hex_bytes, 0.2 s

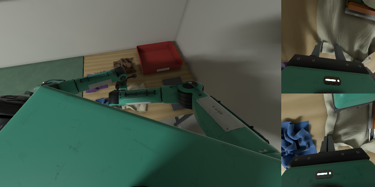R -147 743 307, -5 96 26, 98 0 20, 2. L -125 762 428, 0 100 -1, 21 -1 -98, 43. Base. Head 18 62. Camera 780, 0 88 47, 100 0 0

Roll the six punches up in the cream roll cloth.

800800800800800800FA38097FC8248008008009C7800800800800800
